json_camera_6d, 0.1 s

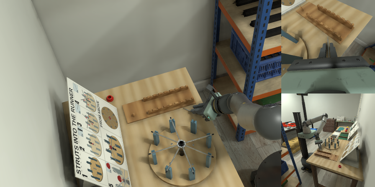R 227 66 1549, -58 15 80, 48 -73 48, 11. Base. Camera 1313, -11 -61 -79
{"arm": {"position": [0.227, 0.066, 1.549], "rotation": [-0.655, -0.668, -0.353, 0.483, -0.730, 0.484], "gripper": 0.011}, "base": [0.000, 0.000, 0.000]}

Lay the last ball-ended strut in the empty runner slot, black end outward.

{"arm": {"position": [0.224, 0.070, 1.558], "rotation": [-0.655, -0.668, -0.353, 0.482, -0.729, 0.485], "gripper": 0.011}, "base": [0.000, 0.000, 0.000]}
